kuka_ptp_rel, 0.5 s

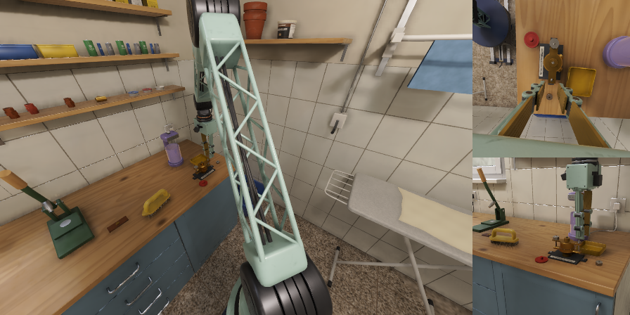R joints 31 40 96 -1 44 62, 726 -424 124, 1 -1 -100, 100 -6 1, 36. Torso joints 147. Base. Camera 35 142 713, 51 -63 -58, -78 -63 0

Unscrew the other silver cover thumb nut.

PTP_REL {A1 -5.29, A2 -3.02, A3 5.59, A4 0.09, A5 -2.46, A6 43.78}
